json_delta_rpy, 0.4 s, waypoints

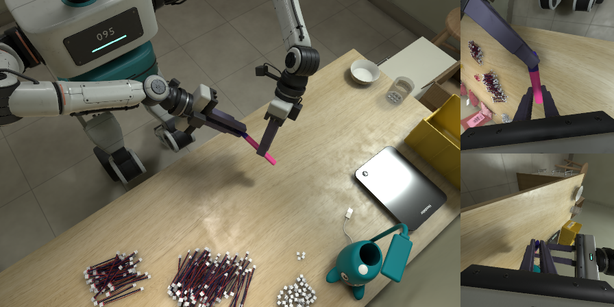R 514 162 125, 51 62 -60, 15 62 77, 12. L 591 188 103, 16 -45 -88, -39 79 -47, 22. Camera 862 -144 885, -36 28 -89, 60 80 1

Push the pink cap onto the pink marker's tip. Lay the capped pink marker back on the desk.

{"right": {"position": {"x": -0.7, "y": -0.4, "z": 0.2}, "rotation": {"roll": 0.0, "pitch": -0.2, "yaw": -0.1}, "grip": 0.40}, "left": {"position": {"x": 0.2, "y": 0.2, "z": 0.1}, "rotation": {"roll": 0.3, "pitch": -0.4, "yaw": -0.1}, "grip": 0.00}}
